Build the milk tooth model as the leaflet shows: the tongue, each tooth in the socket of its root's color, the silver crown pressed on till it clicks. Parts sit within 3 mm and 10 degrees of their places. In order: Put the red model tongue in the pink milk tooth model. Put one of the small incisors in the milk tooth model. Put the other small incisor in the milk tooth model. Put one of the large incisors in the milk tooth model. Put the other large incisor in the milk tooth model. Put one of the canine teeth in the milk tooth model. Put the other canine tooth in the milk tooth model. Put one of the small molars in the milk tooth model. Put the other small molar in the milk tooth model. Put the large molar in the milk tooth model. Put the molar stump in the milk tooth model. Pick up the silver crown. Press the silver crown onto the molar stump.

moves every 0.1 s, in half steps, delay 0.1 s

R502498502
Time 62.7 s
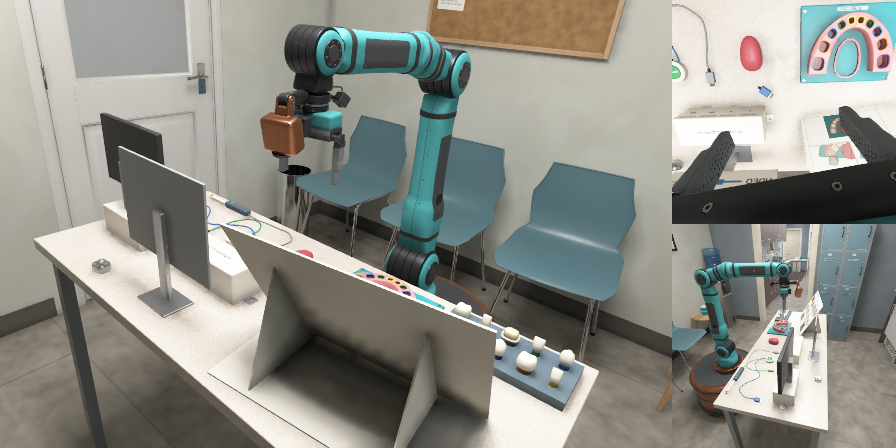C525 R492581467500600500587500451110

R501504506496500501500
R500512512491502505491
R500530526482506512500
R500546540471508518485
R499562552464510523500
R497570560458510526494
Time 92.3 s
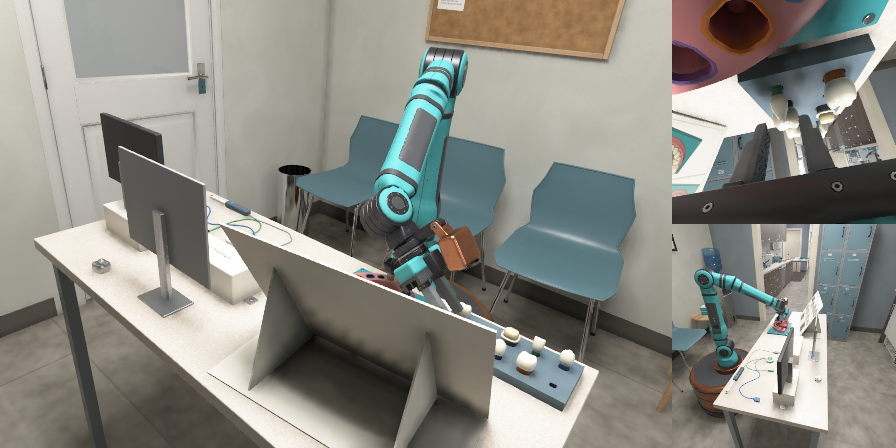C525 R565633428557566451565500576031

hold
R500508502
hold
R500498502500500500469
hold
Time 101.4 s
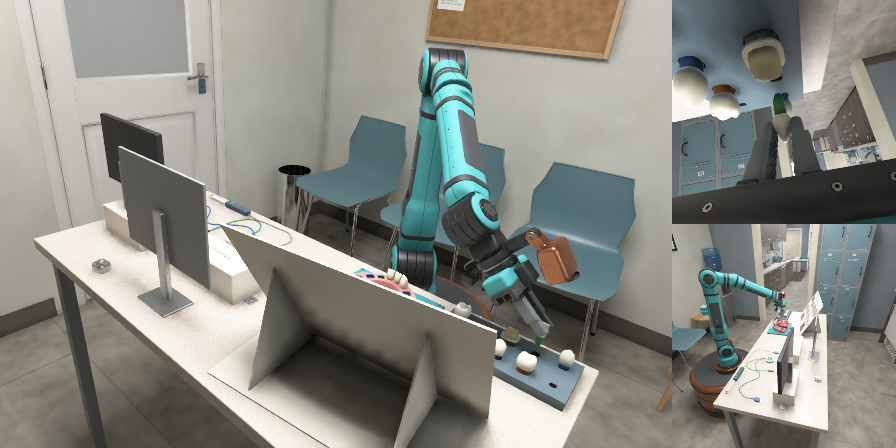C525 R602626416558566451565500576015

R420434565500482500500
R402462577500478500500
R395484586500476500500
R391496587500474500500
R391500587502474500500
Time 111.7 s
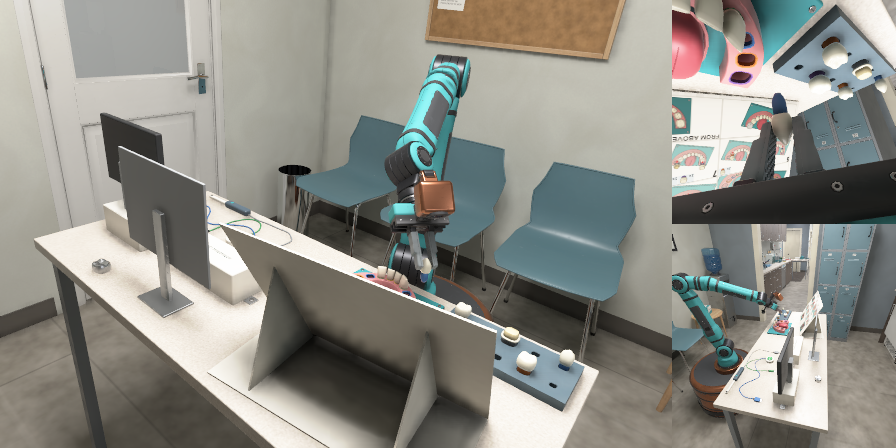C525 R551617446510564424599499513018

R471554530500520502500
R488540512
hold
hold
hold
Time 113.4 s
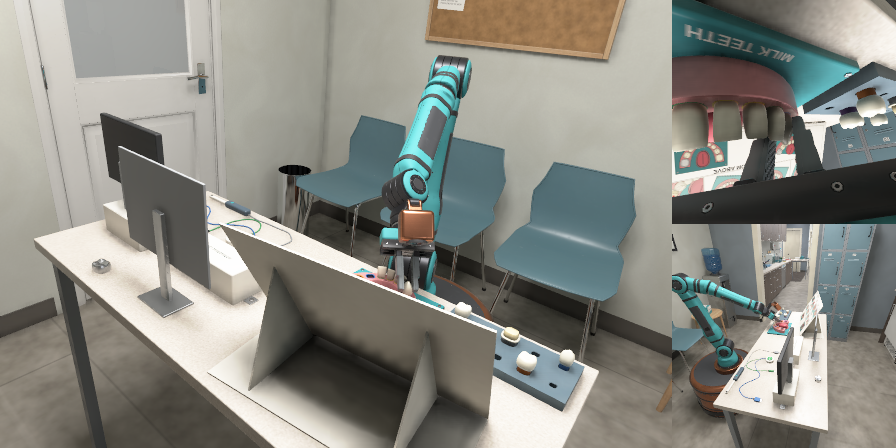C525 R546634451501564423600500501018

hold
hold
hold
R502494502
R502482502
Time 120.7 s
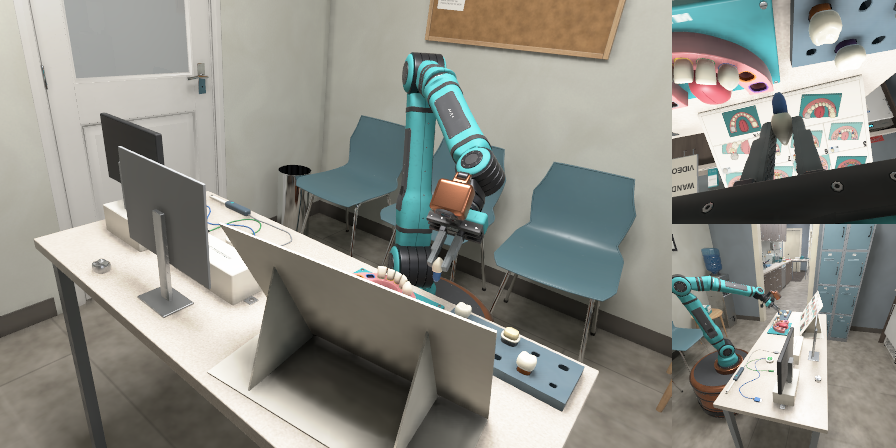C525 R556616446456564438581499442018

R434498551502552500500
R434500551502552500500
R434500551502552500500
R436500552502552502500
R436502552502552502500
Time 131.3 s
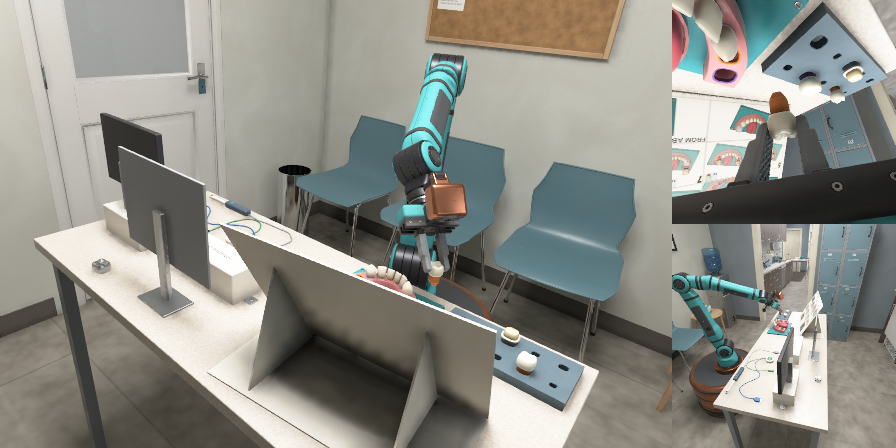C525 R556616442512567427599499516025

R456510510500550502500
R456522508500548502500
R461534507498546500500
R471542504498534500500
R483544504
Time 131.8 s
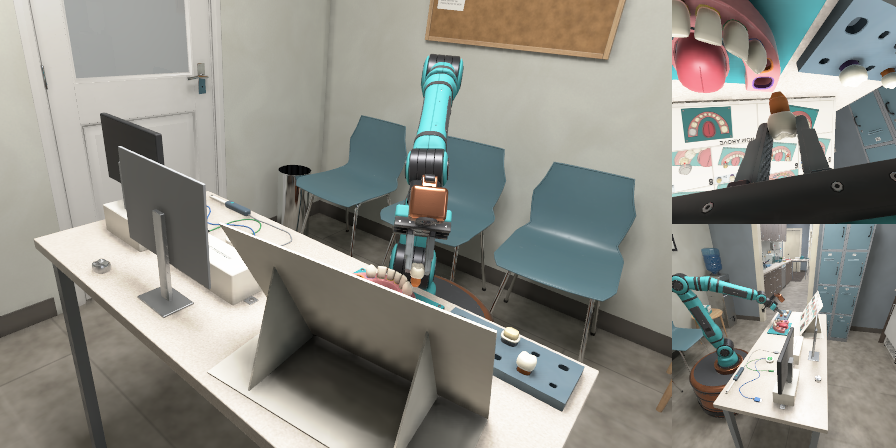C525 R548618443489567427599500485025

R493532503500508502500
hold
hold
hold
hold
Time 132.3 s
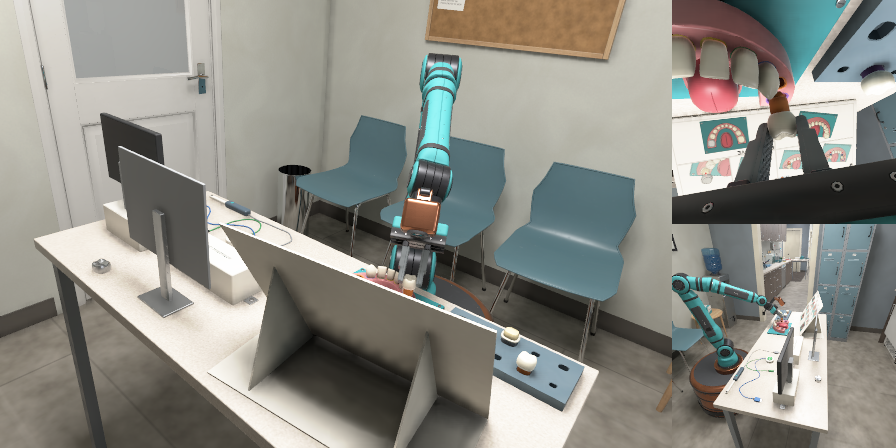C525 R545625444480567428596500473025

R500508502
R500520502
R502532502
R502538502
R502538502
R501534504
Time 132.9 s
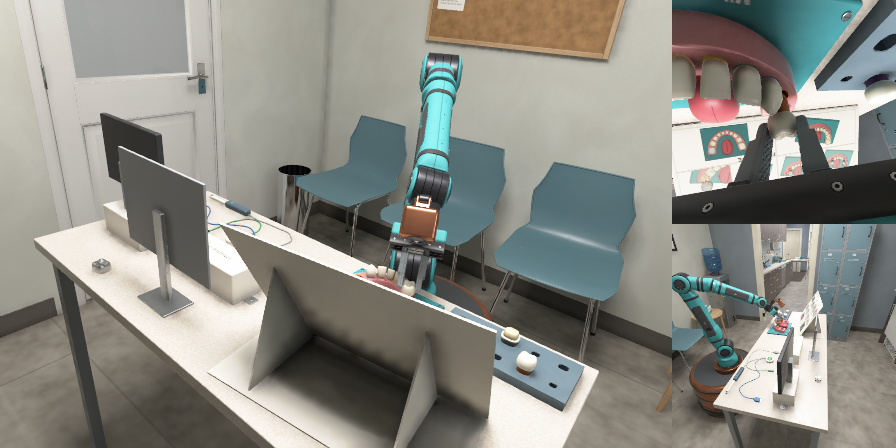C525 R545630444480567428596500473025

R502522502
R502510502
hold
hold
R500500502500500500511
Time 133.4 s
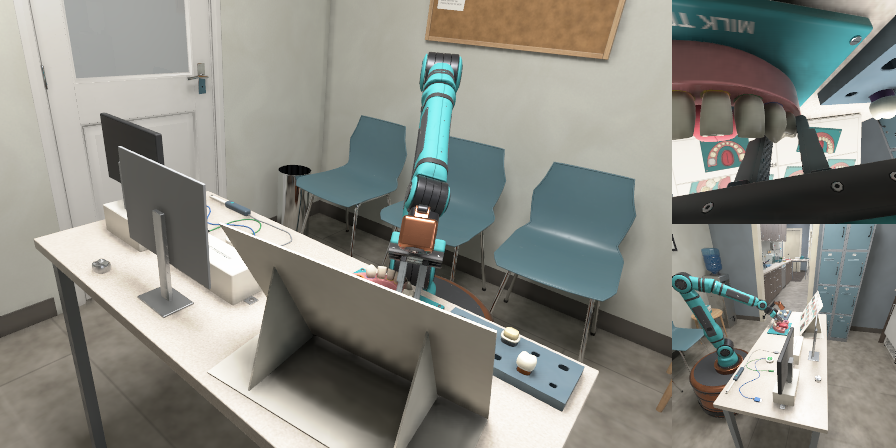C525 R545634444480567428596500473025

hold
hold
hold
R502494502
R502482502
R502464500
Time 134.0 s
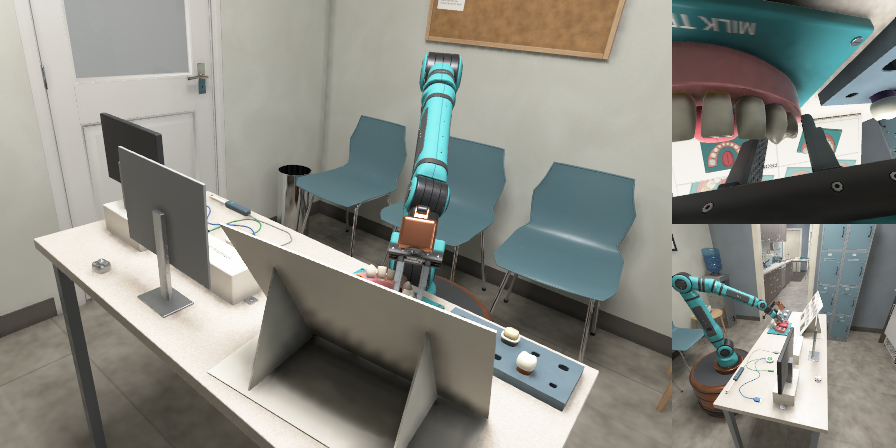C525 R545634444480567428596500473036

R511438493500494500500
R523422483500486500500
R541428467500474500500
R555448453498462500500
R566472445498456500500
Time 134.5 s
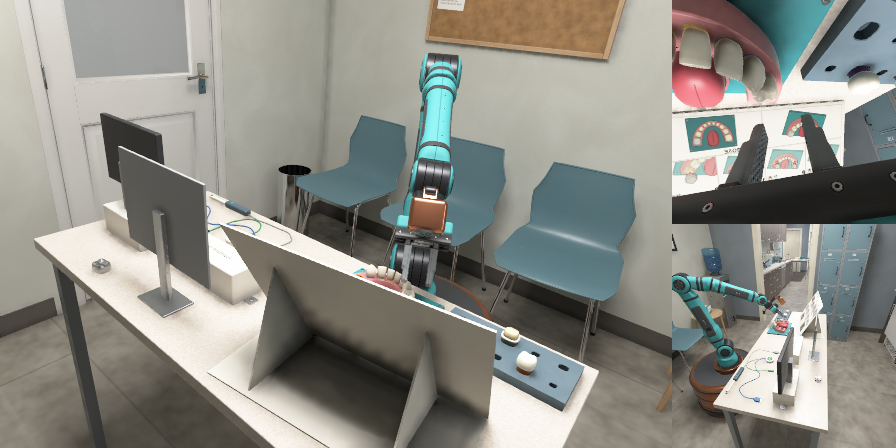C525 R549623441486567427598500481036

R571486441498452500503
R573492442498452500500
R573496444498450500500
R575498444496450497500
R575498444496450497500
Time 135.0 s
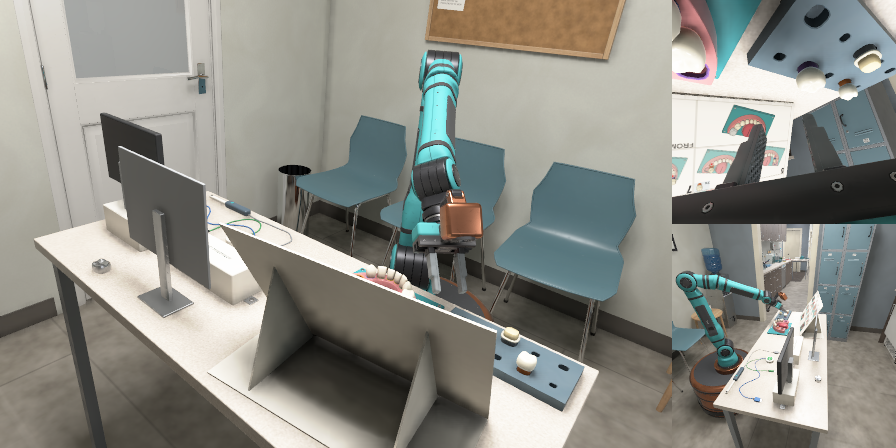C525 R563620429510566426599501514039

R575498444498450498500
R573498442498450498500
R573498444498450498500
R571498443498452498500
R571500443498452498500
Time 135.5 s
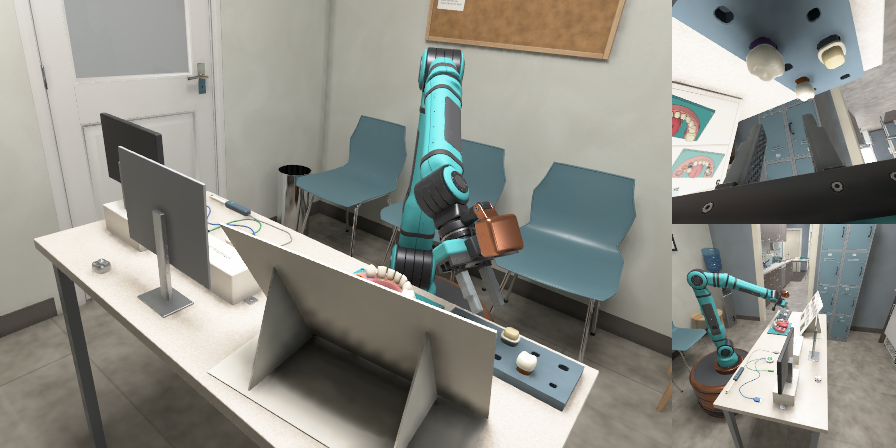C525 R577620417535566433589500547039

R570506445498452498503
R568520447498452498500
R564536450498456498500
R545546466498468498500
R527546480500480498500
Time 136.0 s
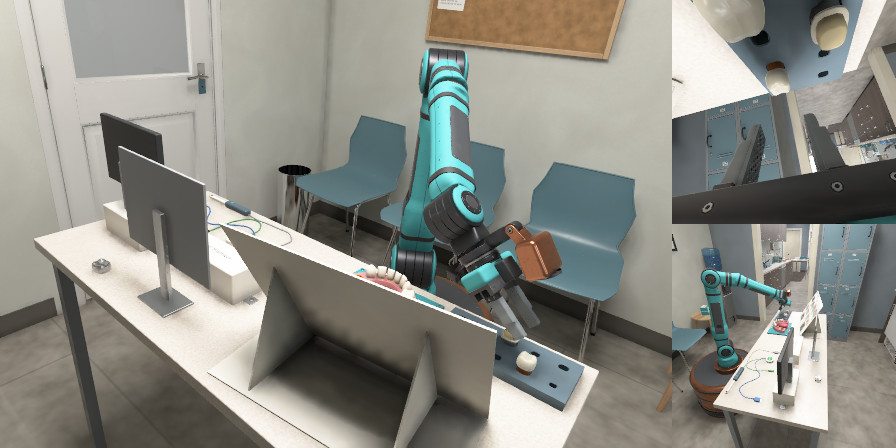C525 R591624406555565447569500572042

R511530495
R504514501
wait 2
R500498502
hold
R500502502
R500512502
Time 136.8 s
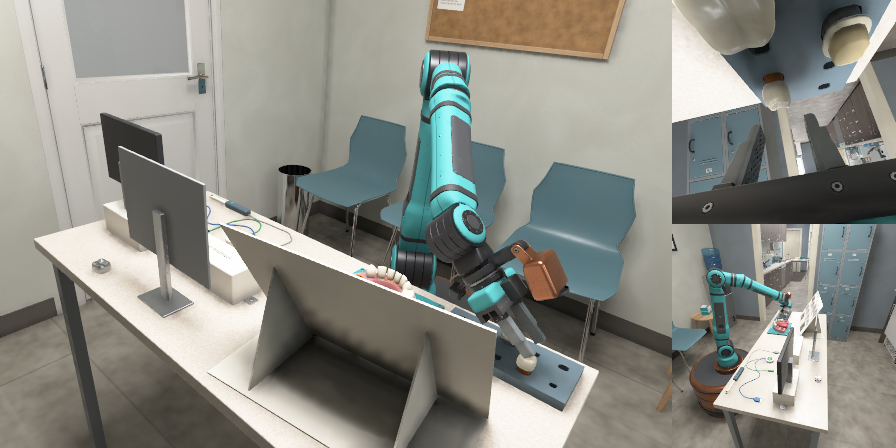C525 R594629404559564451565499576042

R500522502
R498532502
R498534502
R498532502
R500524502
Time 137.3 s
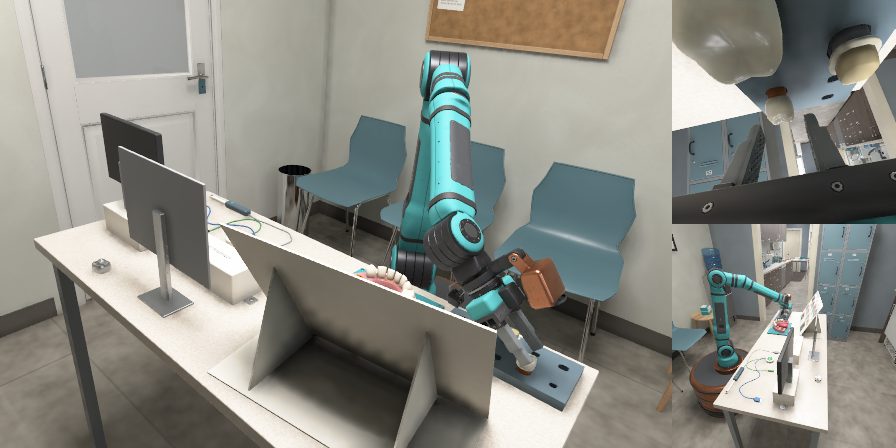C525 R593634404559564451565499576042

hold
hold
hold
R500498502498500500460
R500498502498500500460
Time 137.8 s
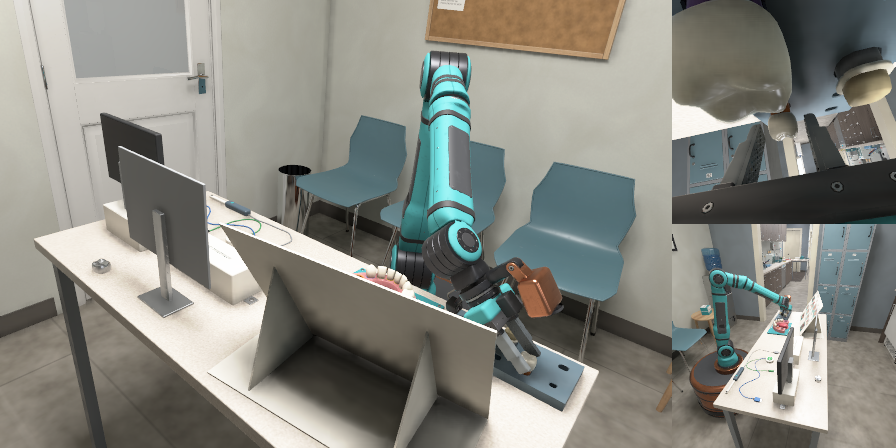C525 R593637404559564451565499576042

R500498502500500500472
hold
hold
hold
R500480502
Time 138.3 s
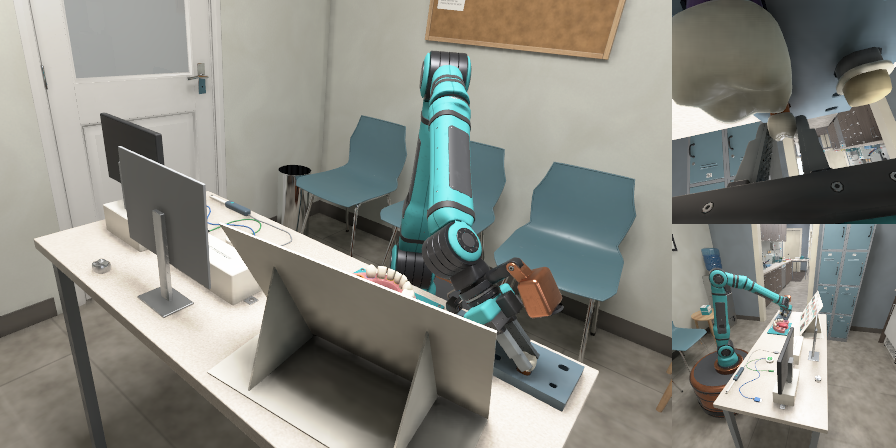C525 R593637404559564451565499576025

R499460504
R497424506498502500500
R491398509498506500500
R475394521498520500500
R456408536500534500500
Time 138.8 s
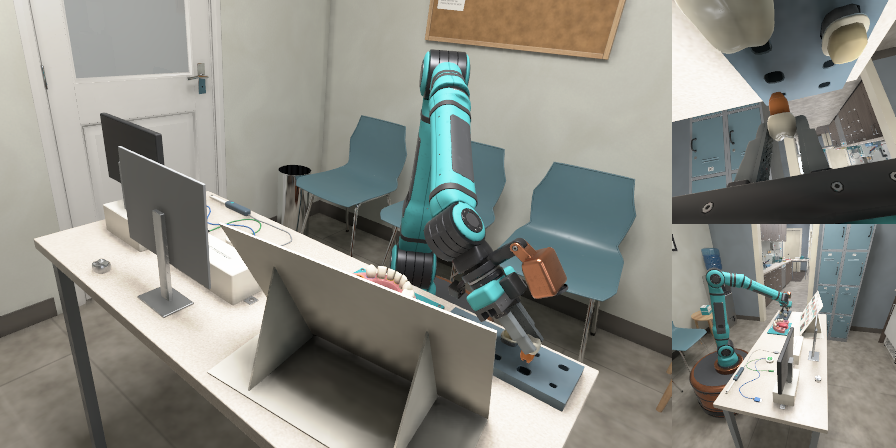C525 R593626405558564449566500575025

R443438548500544500500
R436462553500548500500
R436482553500550502500
R434492553500552502500
R436496553500552502500
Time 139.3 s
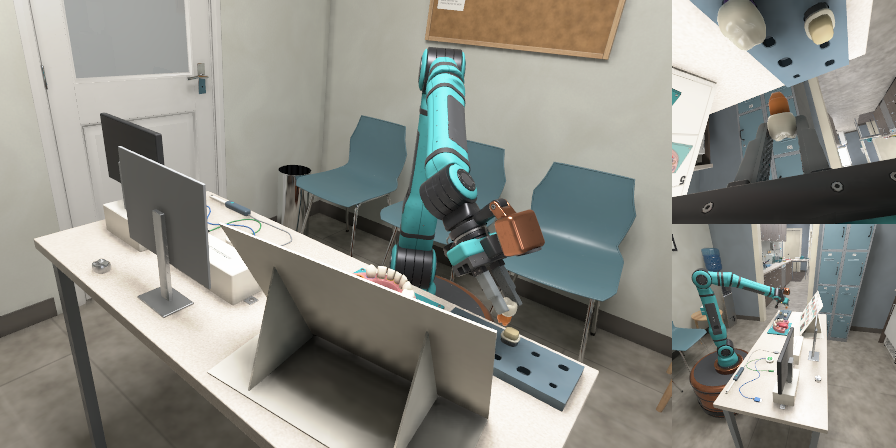C525 R581616414540564435585499552025

R434498555500552502500
R436498555500550502500
R436500555500550502500
R436498555500550500500
R434498553500552500500
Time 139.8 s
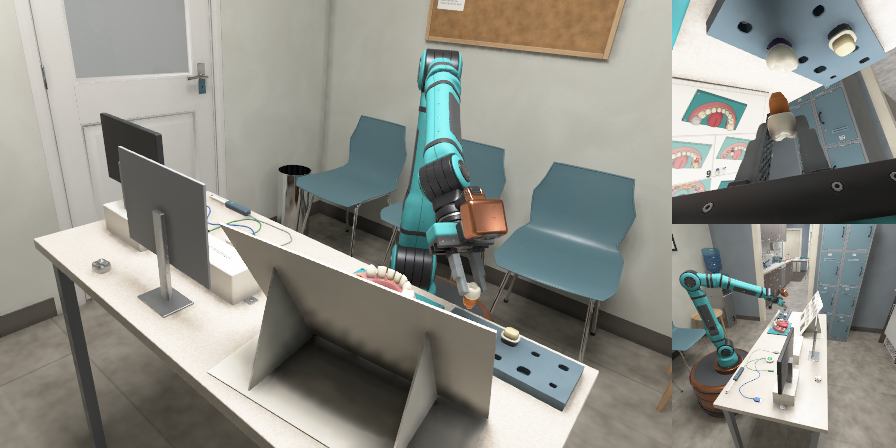C525 R568616424515564425598500519025

R434498555500552500500
R434498555500552502500
R436500555500552502500
R436500555500552502500
R434498555500552502500
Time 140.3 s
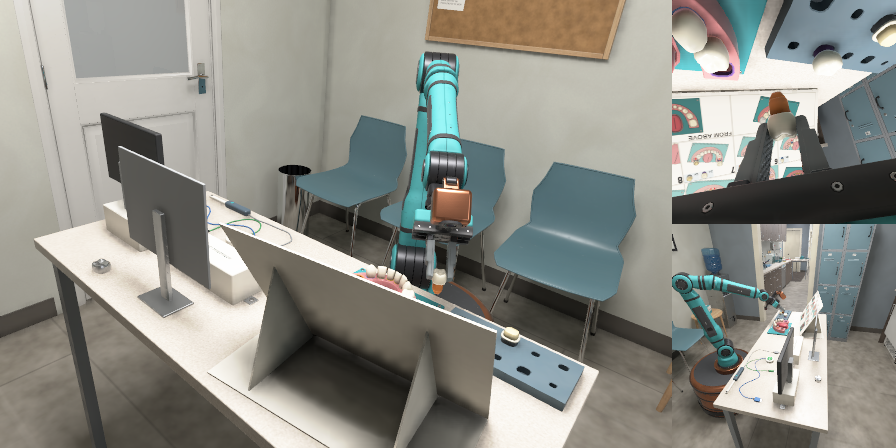C525 R555616435488564424599499483025

R434498555500552502500
R434498555500552502500
R434498555500552502500
R433498557502552502500
R435498557502552500500
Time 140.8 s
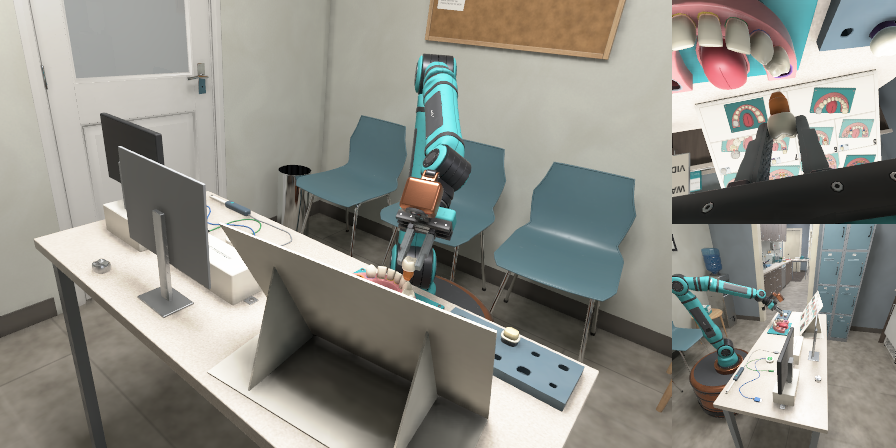C525 R542616446462564433587499450025

R435498557502552500500
R435498557502552500500
R435500557502552502500
R435506557502552502500
R438522556500550502500
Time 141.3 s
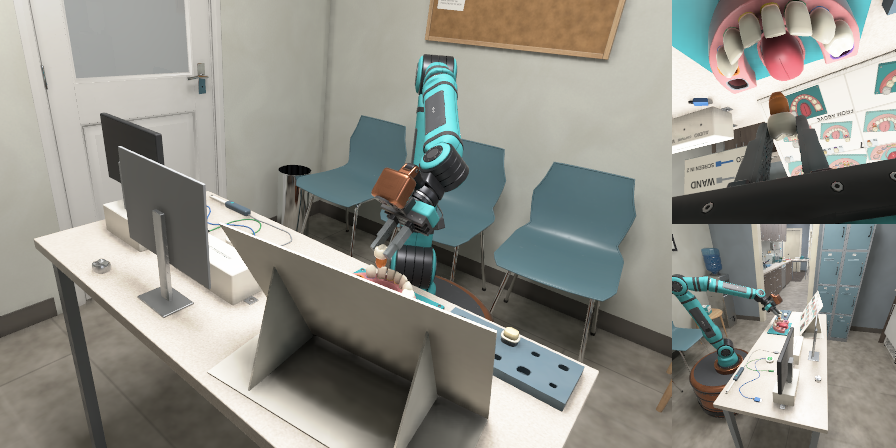C525 R529616457442565451564499423025

R442538552500546500500
R460550539502534500500
R477550523
R492536511
hold
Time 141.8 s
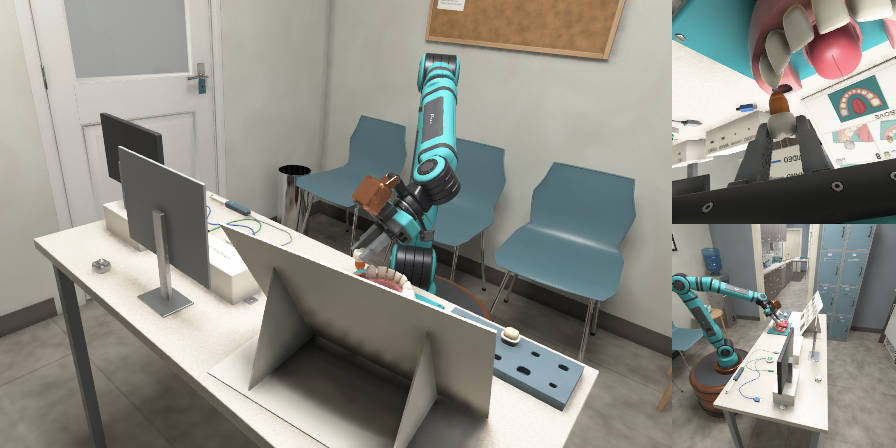C525 R520624465431564467543500410025

hold
hold
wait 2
R500510500
R500520500
R500534500
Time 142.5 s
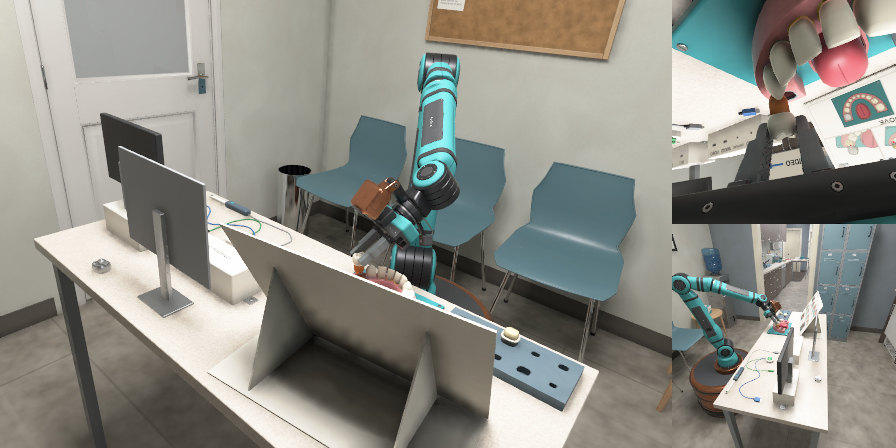C525 R520626466431565468543500410025

R500538500
R502538502
R502534502
R502522500
hold
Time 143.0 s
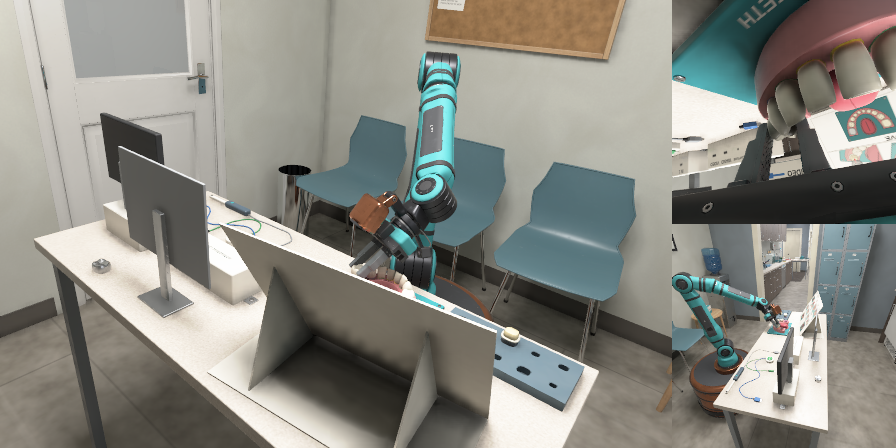C525 R519634465431565468543500409025

hold
hold
R502500502500502500511
hold
hold
hold
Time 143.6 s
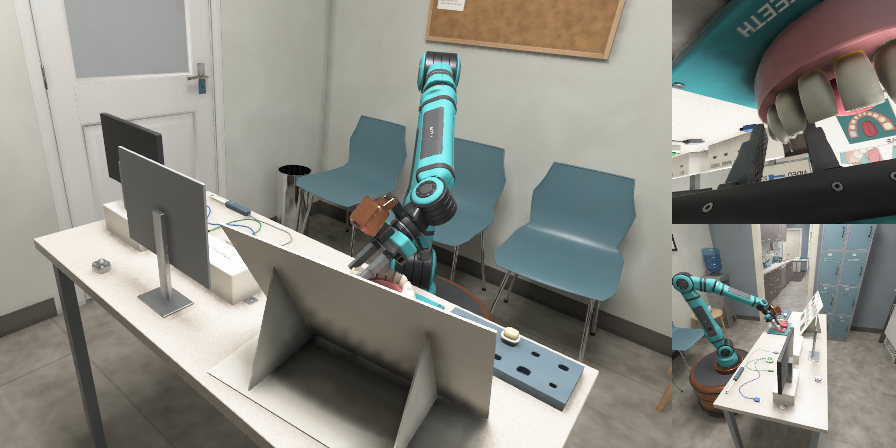C525 R520635465430564468542500409036

R500488502
R500472502
R505450497500494500500
R514428490500484500500
R525426479500472500500
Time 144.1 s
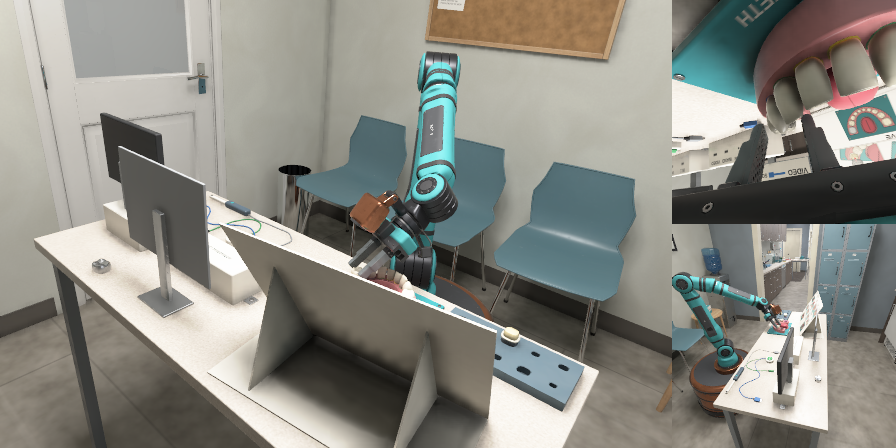C525 R520632465431564468542500409036

R536442471500462498500
R544464462500454498503
R548480460500450498500
R548488458500448498500
R550494461501448496500
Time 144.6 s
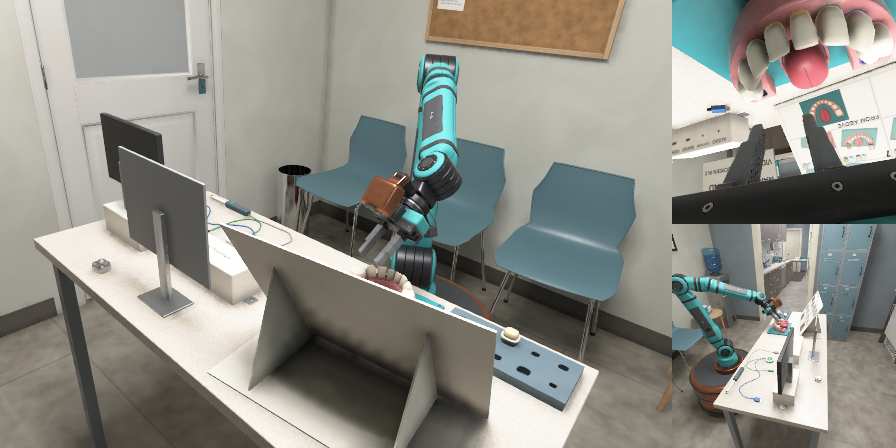C525 R526621459441565452564500423039

R550496459503448496500
R550498459502448498500
R550498459502446498500
R550498461500446498500
R550498461500448498503
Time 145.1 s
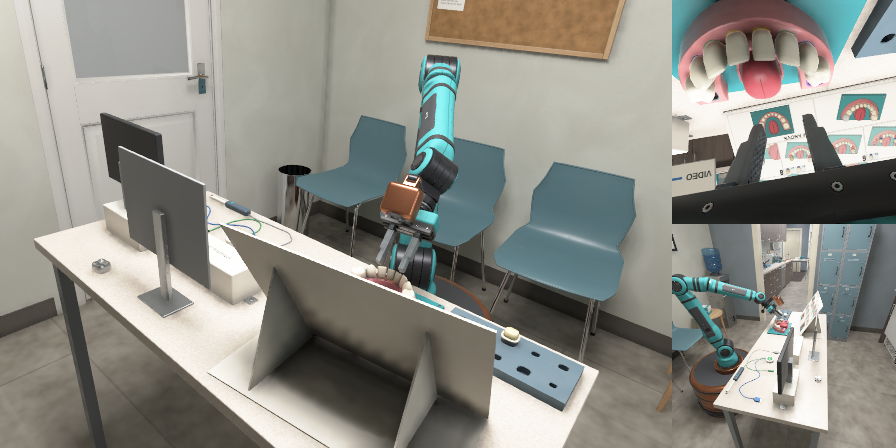C525 R536621451463567436587501450039

R550498459500448498500
R550498459502448498500
R550498459502448498500
R552498461502448498500
R552498461502446498500
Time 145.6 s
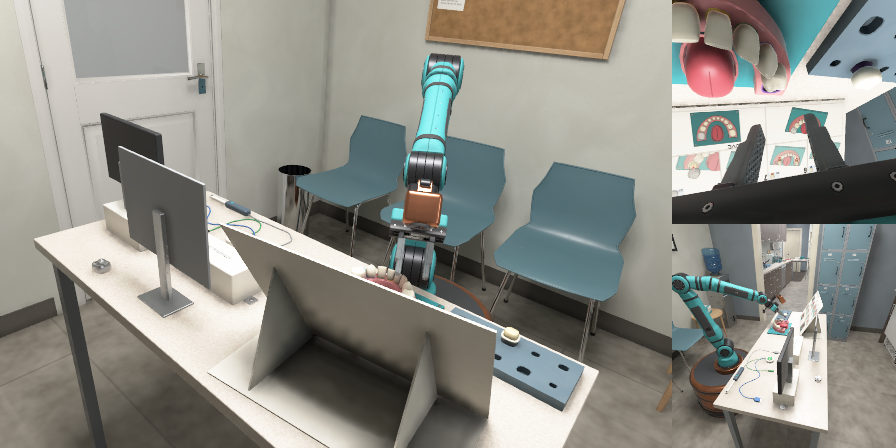C525 R546621442488569428599501484042

R552498461502446498503
R552498461502446498500
R552498461502448500500
R552498461502448500500
R552500463504448501500
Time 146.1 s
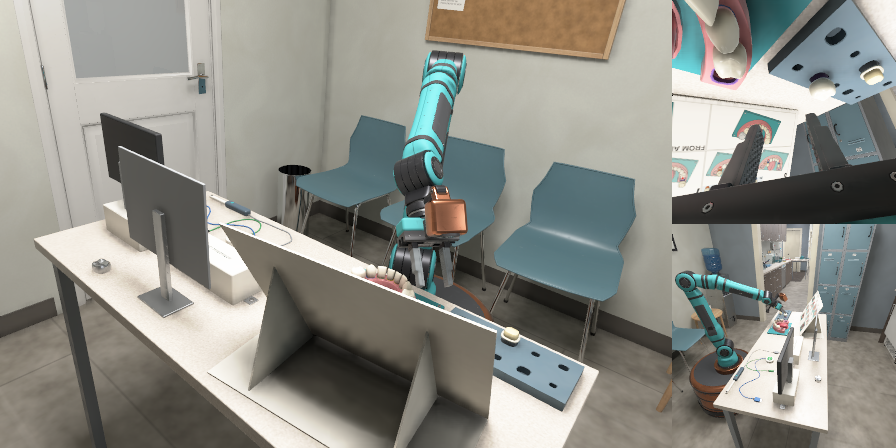C525 R556620434514570430598501521045

R552500463504446501500
R552502463504446501500
R552504463502446500500
R552512463502448500503
R549526465502448498500
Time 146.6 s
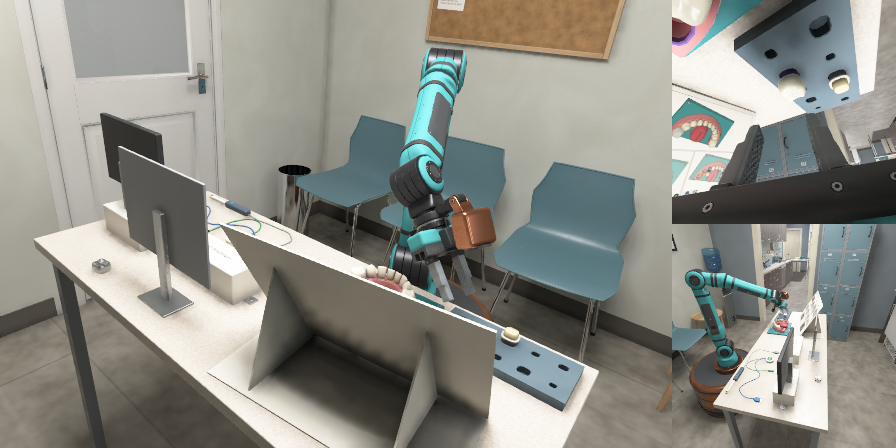C525 R566621426537572442584501554045

R543538470502456500500
R529546480502468500500
R518540490
R508526499
R502510500500498498500
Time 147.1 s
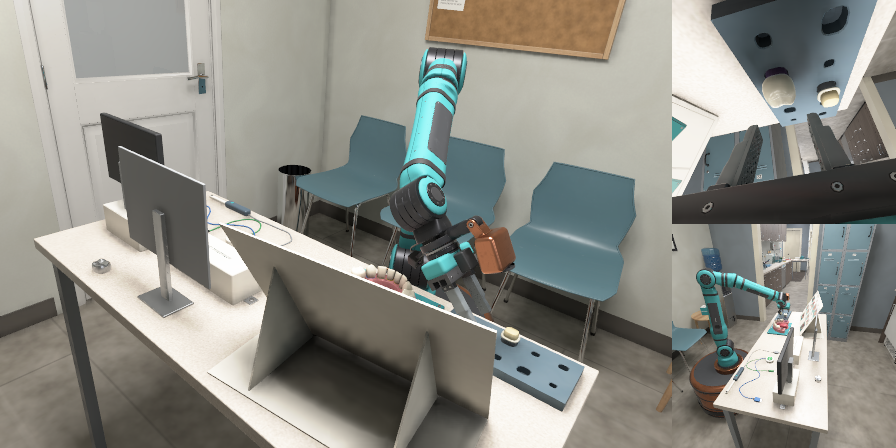C525 R574628420551573455566501575048

hold
hold
R500498502
R502500502
R502506502
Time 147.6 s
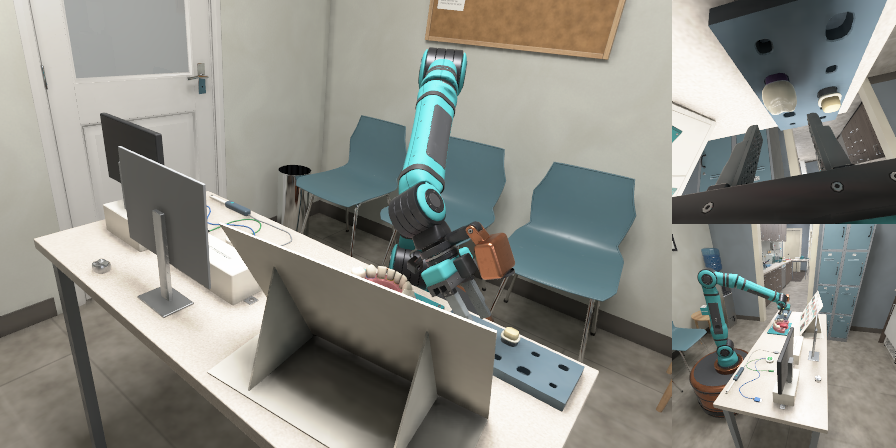C525 R574630420552573455565500576048

R502516502
R499526504
R499532504
R499532504
R501528504
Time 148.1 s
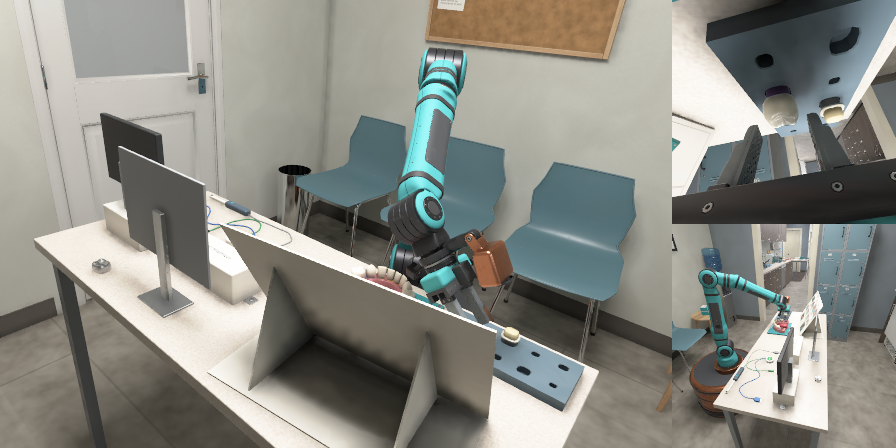C525 R574634420552573455565500576048

R502518502
hold
R500502502
R500498502500500500460
R500498502500500500460
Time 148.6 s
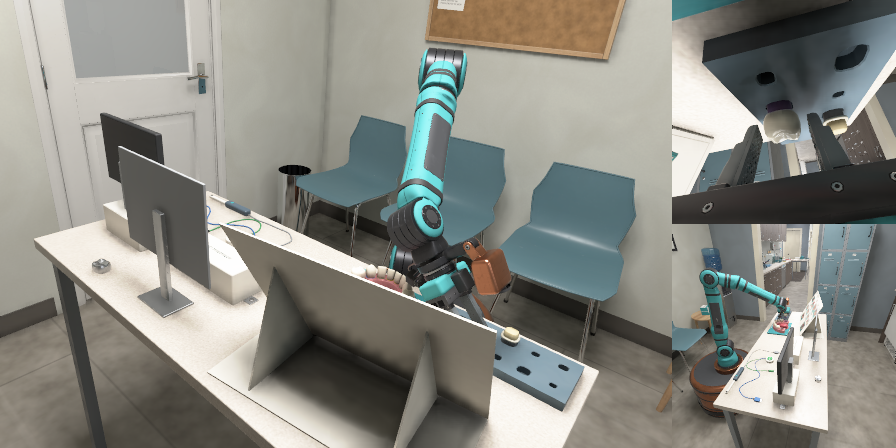C525 R574638420552573455565500576047

R500498502500500500464
hold
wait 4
R500482502
R500462502
R497426504500504500500
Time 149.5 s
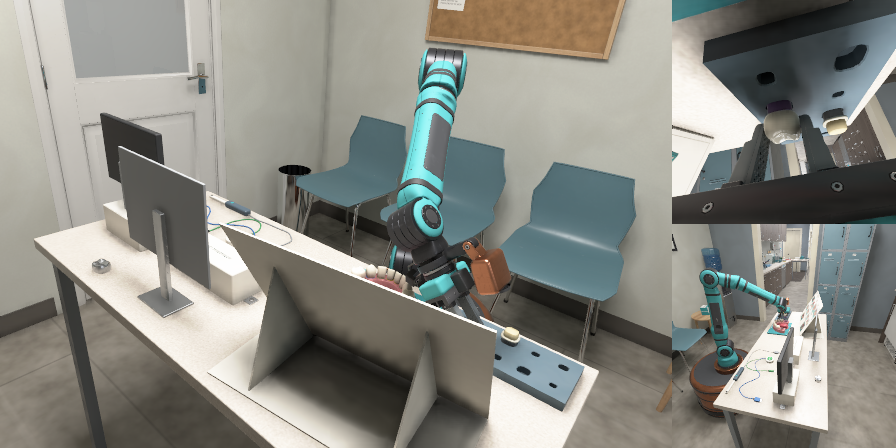C525 R574637420552573456565500576032

R493402505500508500500
R482400510500522500500
R472418514500534500500
R465444517500544500500
R461462519498548500500
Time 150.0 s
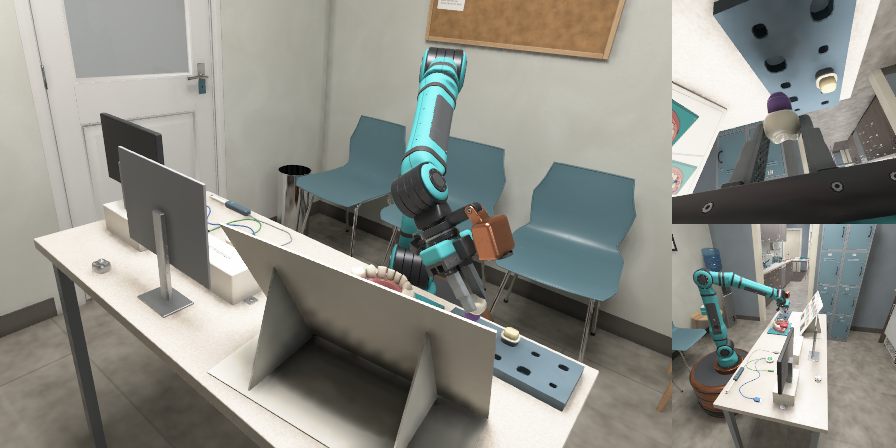C525 R571620422546573450574499567032

R459476518498550502500
R459484518498550502500
R459490518500550502500
R461492519500550500500
R461496521500550500500
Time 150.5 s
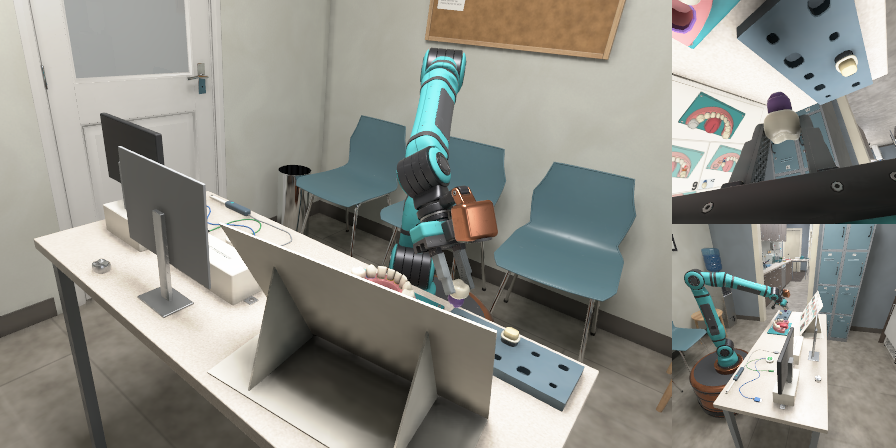C525 R563616425526573437592500538032

R461496521500550500500
R459498520500550502500
R459498520500550502500
R459498520500550502500
R461498521500548502500
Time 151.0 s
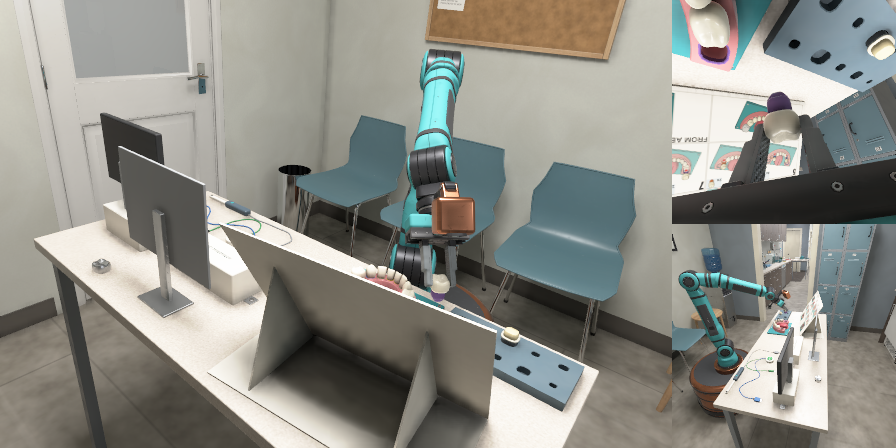C525 R555616429503573432600500504032

R461500521500548500500
R461500521500550500500
R460504523500550500500
R460510523500550502500
R459522520500548502500
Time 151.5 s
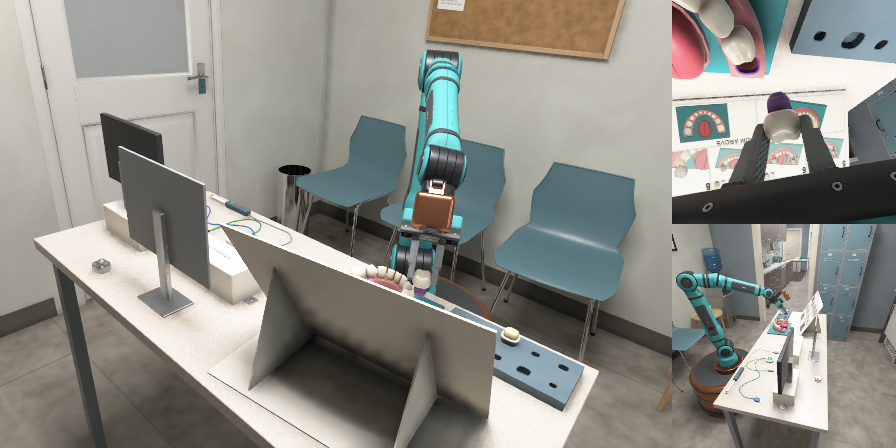C525 R547617433480573435595499470032

R461532519500546502500
R472542514500534500500
R484542510500522500500
R493532507
hold
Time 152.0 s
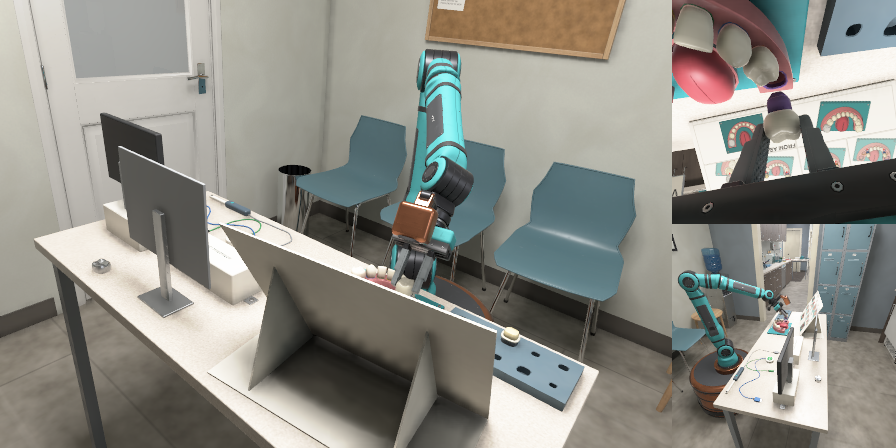C525 R541624436464573442585500447032

hold
hold
R502498502
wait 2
R500508502
R500520500
R500532500
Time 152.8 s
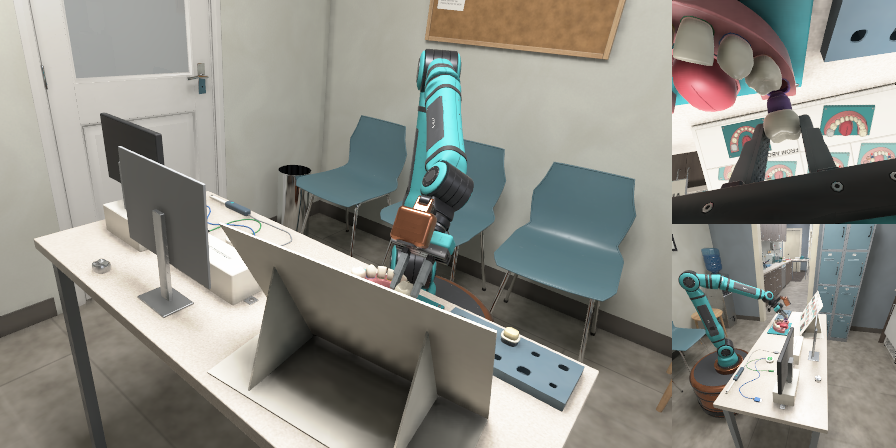C525 R541626436464573442584500446032

R502538500
R502536502
R502532502
R502520502
R502510502
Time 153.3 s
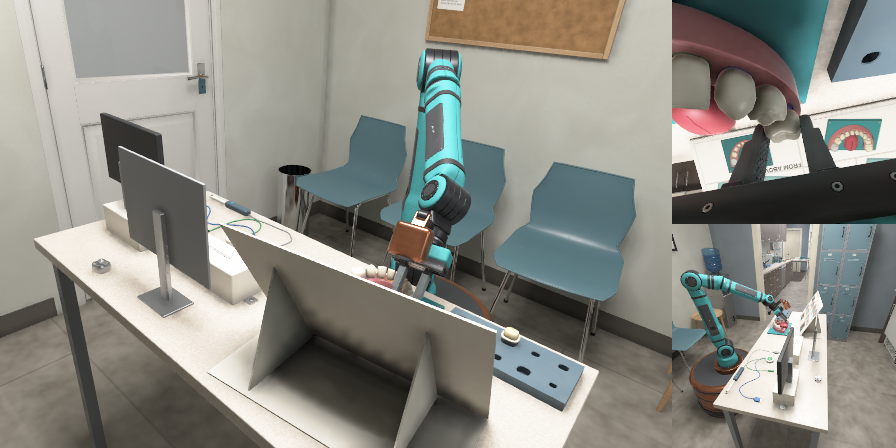C525 R541634436463573442584500446032

hold
hold
hold
R502498502500500500511
hold
hold
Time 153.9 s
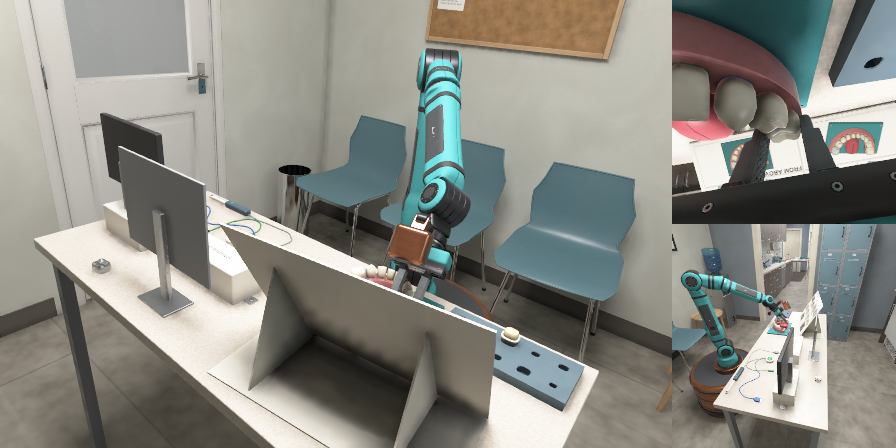C525 R541635436463573442584500446038

hold
R500494502
R500480502
R502462500500498500500
R512438498500490500500
R527424496498480500500
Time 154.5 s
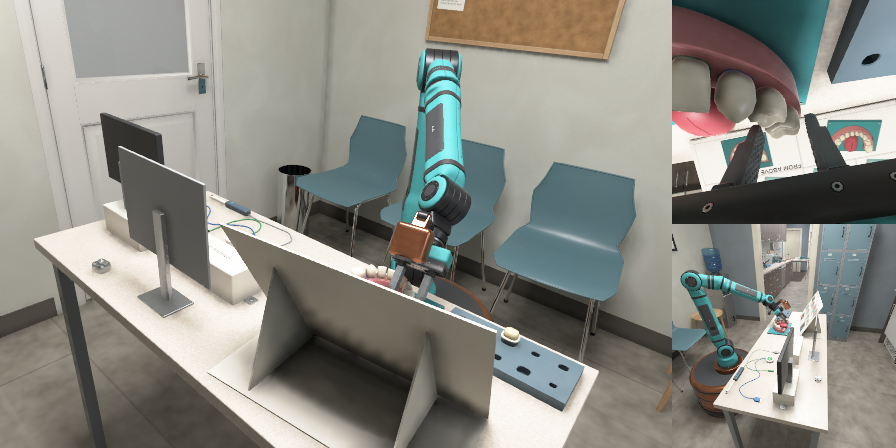C525 R541632436464573442585500447043

R544430490498466502500
R556450488496458501497
R565474485496450501500
R567486485496448501500
R569492486496448499500
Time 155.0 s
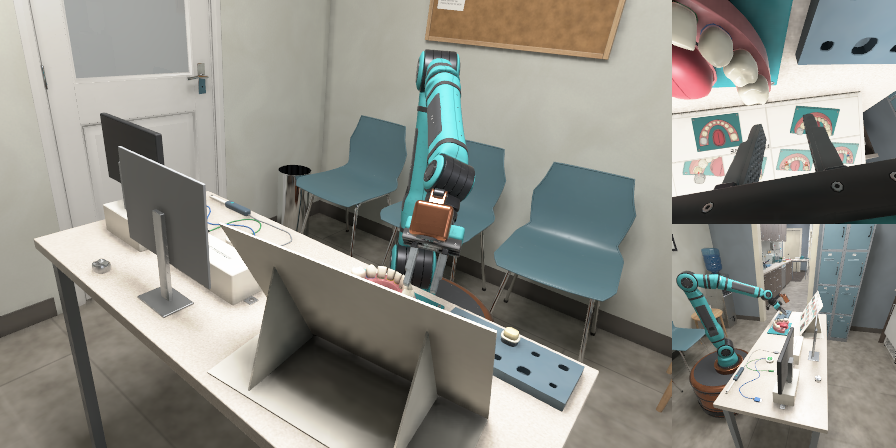C525 R549621434476572435594500466040

R569496486496448499500
R569496484494448499500
R569498486494446499500
R569498486494446499500
R569498486496448497497
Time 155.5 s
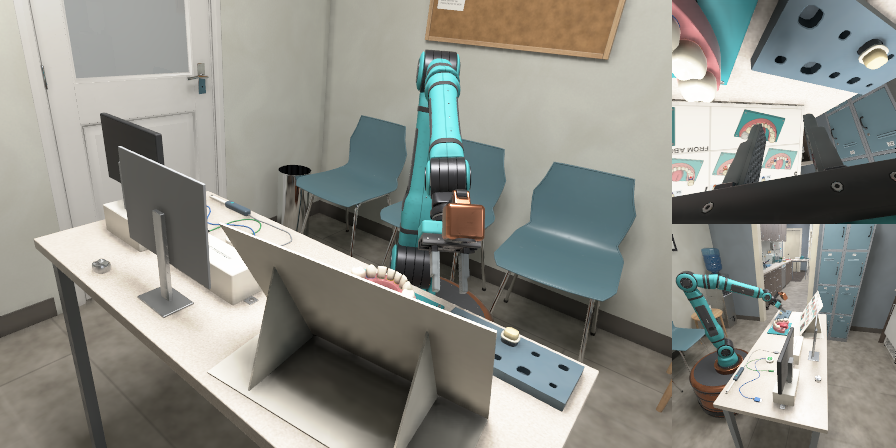C525 R563620430501570429600501502040

R567498485496448497500
R567498485496448497500
R566498487496446497500
R568498488496446497500
R568500488497446495500
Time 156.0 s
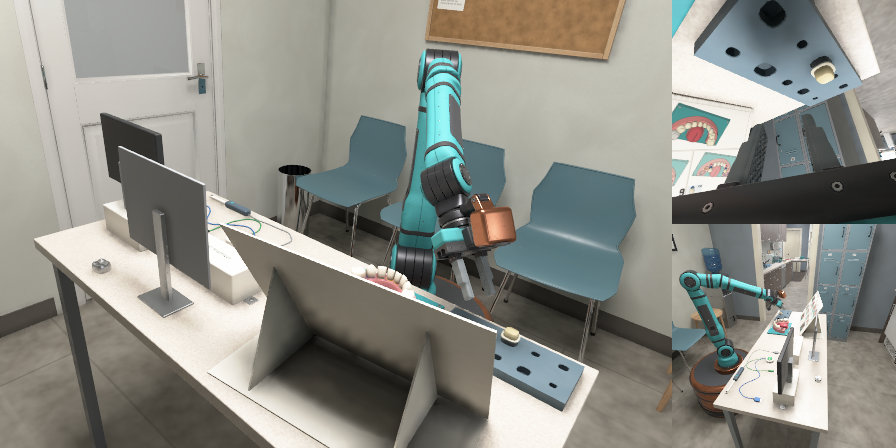C525 R576620427527568432593501537037

R568504488497448495500
R566516487497448495500
R562528491497450495500
R548540493498462498500
R531544496500474498500
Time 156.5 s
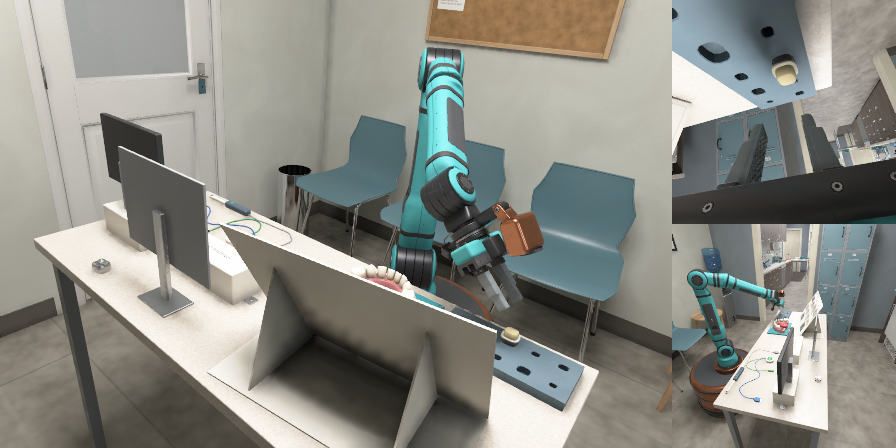C525 R590622424551566445573501568037

R516532498
R506518501
hold
hold
hold
